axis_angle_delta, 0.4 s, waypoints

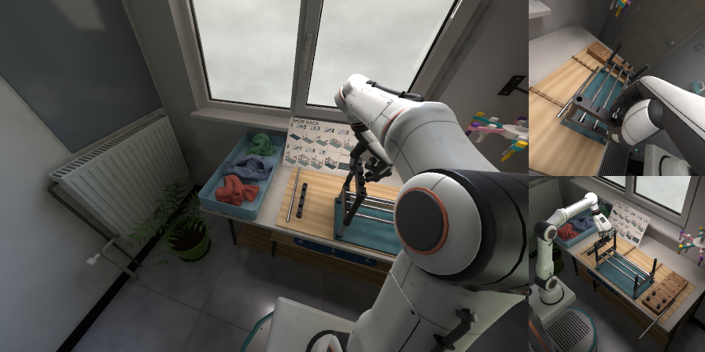R 586 -19 299, 0 9 -100, -4 -100 -9, 32, tips 20 40 176, 34 94 178, 9 93 178, -14 61 82, -32 58 74. Base. Camera 21 181 731, 70 21 -68, 29 -96 0

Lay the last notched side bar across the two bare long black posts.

position: 0.1 0.8 6.1; gripper: 3.4; thumb: 0.1 -0.1 0.0; index: 0.0 0.1 0.0; middle: 0.0 0.1 0.0; ring: 0.0 -0.5 1.0; little: 0.2 -0.3 1.0
base: 0.0 0.0 0.0
